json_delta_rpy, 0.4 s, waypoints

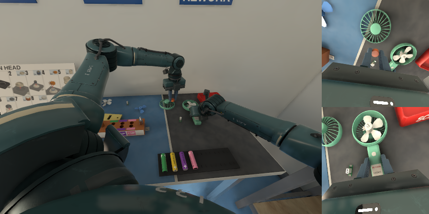R 554 214 21, 40 42 -82, 73 -69 0, 33. L 522 357 85, 0 1 -100, 87 -50 -1, 21. Base. Head 42 39. Camera 92 57 442, 57 52 -63, 67 -74 0

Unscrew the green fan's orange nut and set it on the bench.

{"right": {"position": {"x": -0.9, "y": 0.3, "z": -6.2}, "rotation": {"roll": -0.5, "pitch": 0.6, "yaw": -0.1}, "grip": 0.01}, "left": {"position": {"x": -88.0, "y": 18.2, "z": -24.7}, "rotation": {"roll": -0.3, "pitch": 0.5, "yaw": -9.2}, "grip": 0.00}, "base": {"forward": -0.1, "left": -0.1, "turn_left": 0.0}}
